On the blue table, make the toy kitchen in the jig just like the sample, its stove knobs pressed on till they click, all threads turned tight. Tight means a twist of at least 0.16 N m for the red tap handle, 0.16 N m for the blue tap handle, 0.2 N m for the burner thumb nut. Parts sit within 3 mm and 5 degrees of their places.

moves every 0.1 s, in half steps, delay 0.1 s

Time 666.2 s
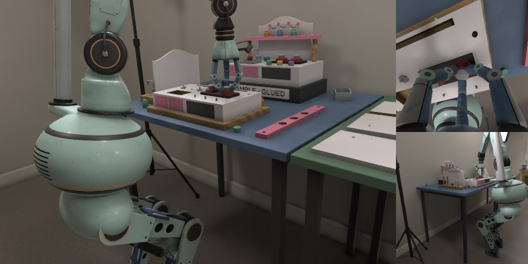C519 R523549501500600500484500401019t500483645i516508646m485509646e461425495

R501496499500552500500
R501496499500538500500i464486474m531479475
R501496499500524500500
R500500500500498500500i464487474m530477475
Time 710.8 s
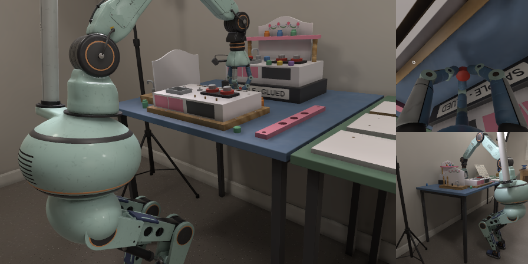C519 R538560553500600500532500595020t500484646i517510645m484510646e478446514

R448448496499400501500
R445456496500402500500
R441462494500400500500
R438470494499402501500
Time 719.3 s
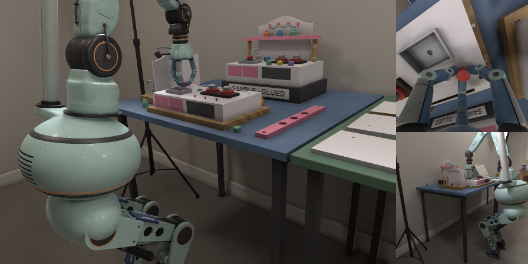C519 R485551548498600498532502595020t500484646i517510645m484510645e449427500

R499500499500610500500
R499500499500610500500
R499500499501608499500
R500502500501608499500
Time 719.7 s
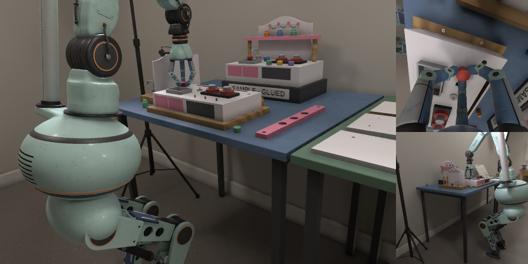C519 R484551548498600501591502542020t500484646i517510646m484509645e448426499

R499502501500606500500
R500500500500610500500
R500500500500608500500
R500500500500608500500
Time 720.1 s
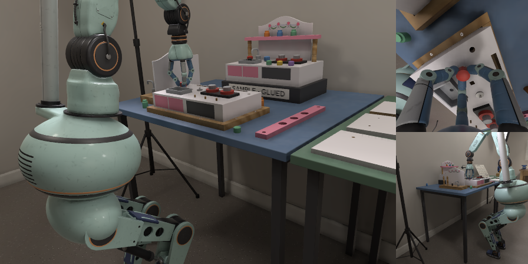C519 R484551548500600502592501461020t500484646i517510645m484509645e448426498

R500502500501608499500
R500502500501610499500
R500500500501610501500
R500500500500604500500
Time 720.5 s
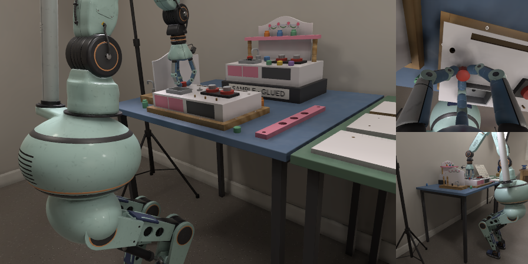C519 R484551549502600502534501406020t500484646i517510645m484509645e447426498

R501500499500592500500
R500500500500568500500
R500502500500538500500
hold
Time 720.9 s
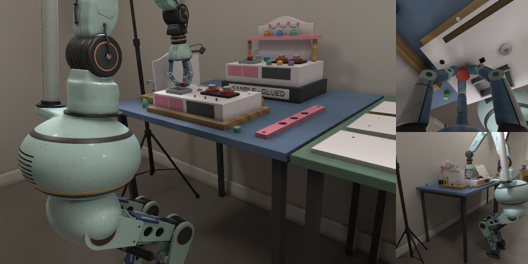C519 R484551549502600501468501405020t500484646i517510645m484509645e448426499

hold
R499500499500494500500t501513494i483491491m516490491
R499500499500484500500t500505498i494497497m506496497
R499502499500460500500t500499500i501500500m499501500
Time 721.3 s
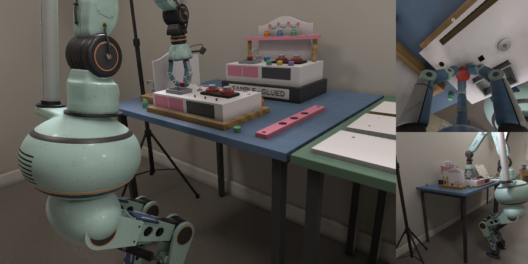C519 R485551549502600501464501407020t500484646i517510645m484509645e448426499

R499502499500436500500t500497500i503502500m498502500
R499502499499410499500t500497500i503502500m497502500
R499500499497390500500t500498499
R500498497497386503500i501500500m499501500
